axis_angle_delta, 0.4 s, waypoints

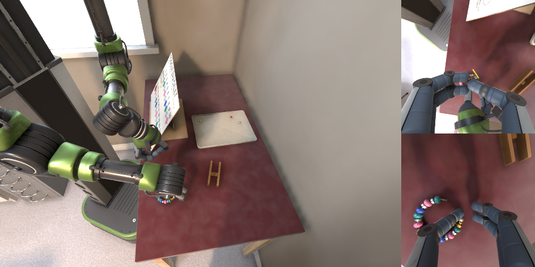R 460 -65 22, 22 21 -95, 97 -2 22, 14, tips 0 -16 146, 12 15 146, -12 14 147. L 342 -7 142, 0 0 -100, 79 61 0, 0, tips 0 8 129, 12 -7 131, -12 -5 130. Base. Camera 625 -303 732, -20 61 -77, 94 35 2

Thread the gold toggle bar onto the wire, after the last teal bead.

right gripper: 1.4; thumb: 0.0 0.0 0.0; index: 0.0 0.0 0.0; middle: 0.0 0.0 0.0
left position: 0.0 0.0 0.0; thumb: 0.0 -0.2 -0.1; index: 0.0 0.3 -0.2; middle: 0.0 0.0 0.0
base: 0.0 0.0 0.0
